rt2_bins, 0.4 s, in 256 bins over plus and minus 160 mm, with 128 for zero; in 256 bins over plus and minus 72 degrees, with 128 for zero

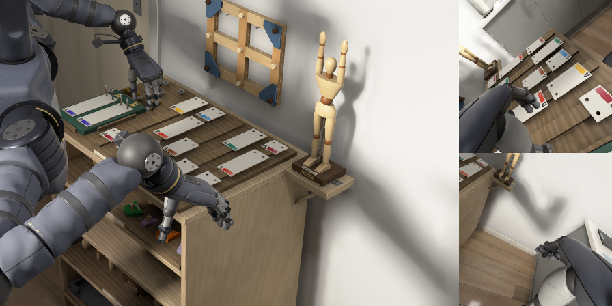R 341 -359 257, 0 0 -100, 94 34 0, 96, tips 15 -12 123, 21 106 124, 4 106 125, -13 107 122, -28 104 102. L 359 445 95, -1 0 -100, -50 87 0, 59, tips 15 -9 124, 24 -83 125, 6 -83 125, -10 -41 64, -22 -39 59. Base. Camera 126 -1453 1109, 21 82 -53, 97 -23 4

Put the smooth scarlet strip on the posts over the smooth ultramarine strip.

0 128 128 128 128 128 128 0 128 128 128 128 128 128 128 128 128 128 128 128 128 128 128 191 97 111 128 128 127 98 128 128 128 128 128 128 128 128 128 128 128 128 128 128 128 128 128 128
